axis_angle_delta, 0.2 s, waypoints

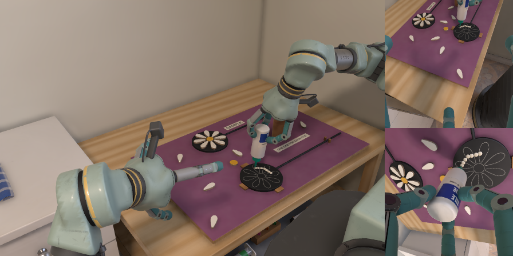R 461 -200 940, 38 3 -92, -54 82 -20, 33, tips 0 -27 146, 19 10 146, -22 12 146. L 417 127 1015, 29 -83 -48, -78 -49 39, 142, tips 0 82 147, 71 -41 147, -71 -41 147. Base. Camera 12 445 1430, 64 -57 -52, -68 -73 -3

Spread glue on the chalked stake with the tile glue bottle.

right position: 0.0 0.8 0.5; rotation: 0.76 -0.49 0.42 0.1; gripper: 1.9; thumb: 0.0 0.8 -0.3; index: -0.1 -0.1 0.0; middle: 0.8 -1.0 -0.5
left position: -0.1 0.0 0.0
base: 0.0 0.0 0.0
